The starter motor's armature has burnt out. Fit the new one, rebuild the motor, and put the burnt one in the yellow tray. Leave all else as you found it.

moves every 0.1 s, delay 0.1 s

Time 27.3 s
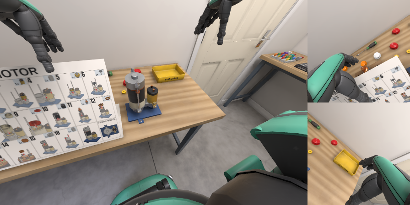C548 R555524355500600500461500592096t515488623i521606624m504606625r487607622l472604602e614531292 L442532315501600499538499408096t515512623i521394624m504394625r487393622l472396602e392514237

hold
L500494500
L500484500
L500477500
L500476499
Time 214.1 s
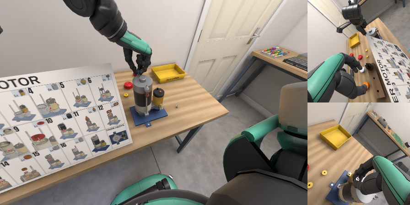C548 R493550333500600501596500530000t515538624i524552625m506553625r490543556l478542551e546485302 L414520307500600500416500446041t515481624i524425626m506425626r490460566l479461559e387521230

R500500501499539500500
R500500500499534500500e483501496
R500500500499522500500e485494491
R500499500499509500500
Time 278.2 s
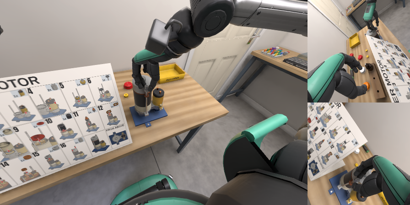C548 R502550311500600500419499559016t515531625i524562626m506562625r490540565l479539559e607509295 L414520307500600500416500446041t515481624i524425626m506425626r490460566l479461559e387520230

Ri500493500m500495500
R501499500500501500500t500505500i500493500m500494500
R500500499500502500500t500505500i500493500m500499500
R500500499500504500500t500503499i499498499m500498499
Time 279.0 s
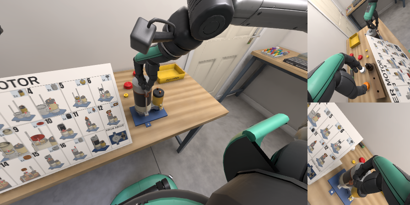C548 R502550311500600500440500580000t516539624i523550624m507558626r490540563l479539557e602504296 L414520307500600500416500446041t515481624i524425626m506425626r490460566l479461559e387520229

R498500501500557499500m499492497r500500497l500500498e449451508
R499500501500560500500t500507498l500500498
R500500502500560500500i500499500r500500497l500500498e439462502
R501500502500560500500
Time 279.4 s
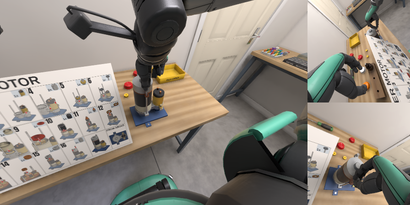C548 R501550312500600500510500600000t514539624i522550624m506558626r491540560l479539554e586489299 L414520307500600500416500446041t515481624i524425626m506425626r490460566l479461559e387520230

R501500502500560499500t502508497m500492496r499501497l500501498e446482500
R501501502500560499500t503510497
R501501503500559499500t503512496i500498499e460490495
R502500503499559500500i500499499m499492496r500501499l500501499e468490492
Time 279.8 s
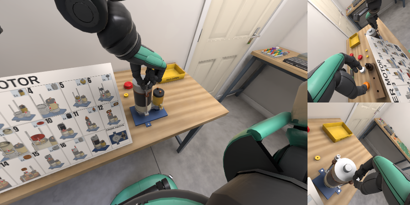C548 R501550313501600500583499556000t513538624i523549624m507557625r490541557l479540552e564481299 L414520307500600500416500446041t515481624i524425626m506425626r490460566l479461559e387520230

R502500501500555500500t502513496e472485484
R502500500500550499500i500501500m499491496r500501499l500501499e464473464
R502499501500539500500e464473457
R502499501501521501500
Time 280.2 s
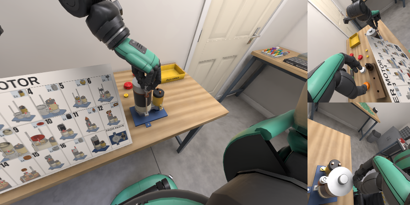C548 R502550313502600499599498483000t512539624i523548623m506557625r490542556l478541551e548474290 L414520307500600500416500446041t515481624i524425626m506425626r490460566l479461559e387520229

R502499501e495496491
hold
R502500501500500501500t506512496r500501499
hold
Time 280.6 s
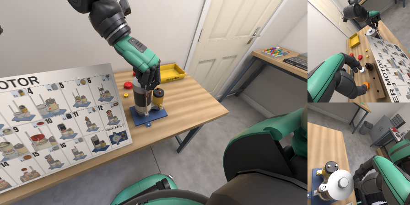C548 R502550313501600500596499471000t513539624i523550624m506557625r490542556l478541551e543470283 L414520307500600500416500446041t515481624i524425626m506425626r490460566l479461559e387520230

hold
R502500501500498500500t502507498m500495498
R502499501500497500500t499501500m500499500
R502497501500493501500t499499500i500501500m500501500e507501503
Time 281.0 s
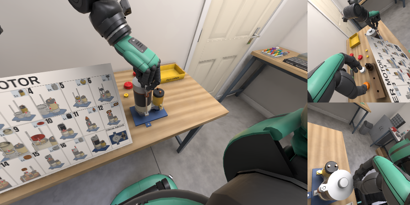C548 R502550313501600500596499472001t514538625i523550624m506557626r490543556l478541551e543470283 L414520307500600500416500446041t515481624i524425626m506425626r490460566l479461559e387520230

R501494501500486501500t499499500i500502500m500502500e514503509
R501492500499472500500t500499499i500503500m500502499e523507518
R501491500500460500500t500498499i500503500m500502499e529508518
R500491500500450501500t500495500i501508501m500505500r500498504l500499501
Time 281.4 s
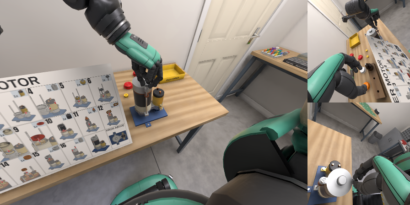C548 R502547313501600500600499510005t513536624i523552624m506560625r490543556l478541551e552472289 L414520307500600500416500446041t515481624i524425626m506425626r490460566l479461559e387520229

R499490500500445501500t501495500i501509501m500503500l501498505
R498491502500443500500r500498507l500499504e541509508
R497494505501442500500i500504501l500499503e548523520
R497497509500442501500t501500500r500500504l500500502e551530521
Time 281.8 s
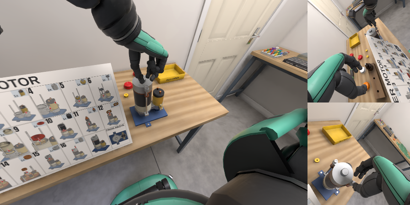C548 R501544315501600500560500580016t514531624i524561625m506563625r490540562l478540555e569477294 L414520307500600500416500446041t515481624i524425626m506425626r490460566l479461559e387520230

R497498511500442501500r500500502e553537518
R496499510501442501500r500500502l501500502
R496500509501442501500r500500502
R496500510500442500500l500500502
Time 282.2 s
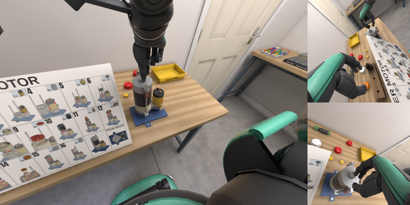C548 R499543319500600500479500598016t515531624i524562625m506563625r490540565l479539557e590493299 L414520307500600500416500446041t515481624i524425626m506425626r490460566l479461559e387520229

R497500510500443500500l500500502e538540498
R496500510500444501500e527532497
R496500510500446501500e514525501
R496500510500447501500e503525509
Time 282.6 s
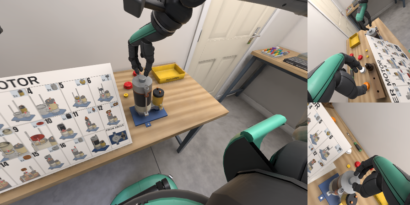C548 R498543322501600500420501559016t515531624i524562625m506563625r490540566l478539559e601504298 L414520307500600500416500446041t515481624i524425626m506425626r490460566l479461559e387520229

R496500510499448501500e491527518
R496501510499446501500
R495501510499443501500
R494500510500442501500
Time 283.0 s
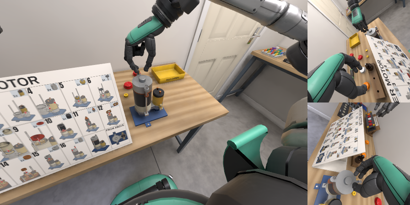C548 R496543326500600500401500485016t515531624i524562625m506563625r490540566l479539559e598514304 L414520307500600500416500446041t515481624i524425626m506425626r490460566l479461559e387520229

R494500509500442500500e450502526
R495500509500442500500e444499522
R495500509500441500500e439496517
R495501508500448500500e445494510
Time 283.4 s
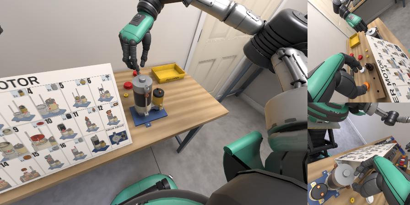C548 R494543330500600500446499416016t515531624i524562625m506563625r490540566l479539559e578516315 L414520307500600500416500446041t515481624i524425626m506425626r490460566l479461559e387520229

R496502505500459500500e456494505
R498503503501466499500e467491500
R499504502501468499500e471472492 Le500500499
R499504501501467500500e470451482
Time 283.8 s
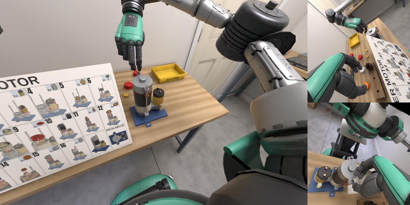C548 R493544332500600499509499400016t515531624i524562625m506563625r490540566l479539559e556510316 L414520307500600500416500446041t515481624i524425626m506425626r490460566l479461559e387520229

R500504501501465500500e467449476
R501504501501465500500e467458474
R501505501501470500500e473472479
R501507500500476500500e483486487
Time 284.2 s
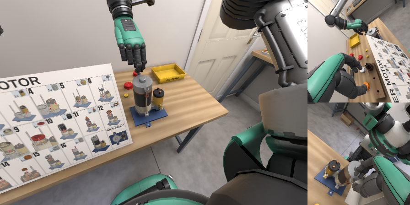C548 R493546333500600500554500416016t515531624i524562625m506563625r490540566l479539559e543492307 L414520307500600500416500446041t515481624i524425626m506425626r490460566l479461559e387520230

R501508500500485500500
R501509500
R500506500
R500502500
